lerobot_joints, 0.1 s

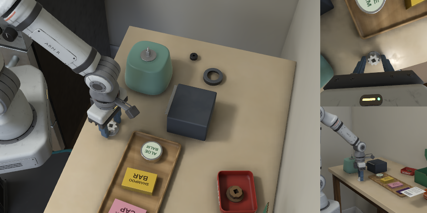R joints 26 1 134 0 45 19, 358 -147 18, 0 0 -100, -70 -71 0, 46. Torso joints 385. Camera 347 -834 1077, 12 56 -82, 98 -20 0
{"j1.pos": 26.2, "j2.pos": 0.5, "j3.pos": 134.3, "j4.pos": -0.1, "j5.pos": 44.9, "j6.pos": 18.5, "grip.pos": 42, "t1.pos": 385.2}

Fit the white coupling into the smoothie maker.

{"j1.pos": 26.2, "j2.pos": 0.5, "j3.pos": 134.2, "j4.pos": -0.1, "j5.pos": 45.0, "j6.pos": 18.5, "grip.pos": 5, "t1.pos": 385.2}
